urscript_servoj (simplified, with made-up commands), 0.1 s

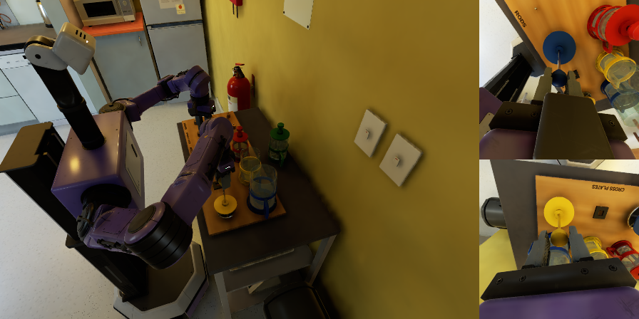R joints 137 43 63 118 92 99 -162, 405 -134 186, 0 0 -100, -28 96 0, 35. L joints 87 44 120 117 -12 -156 -164, 401 146 211, 0 0 -100, 80 -60 0, 26. Torso joints 667. Base. Camera 322 -675 818, 18 69 -70, 96 -29 -3
right: servoj([2.3826, 0.7490, 1.0961, 2.0569, 1.6050, 1.7201, -2.8248])
right: rq_move(159)
left: servoj([1.5111, 0.7624, 2.0969, 2.0470, -0.2109, -2.7215, -2.8687])
left: rq_move(184)
set_torso([0.667])
set_base([0.000, 0.000, 0.0000])

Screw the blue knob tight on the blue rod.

right: rq_move(194)
left: servoj([1.5104, 0.7626, 2.0971, 2.0458, -0.2112, -2.7210, -2.8685])
left: rq_move(143)
set_base([0.000, 0.000, -0.0002])
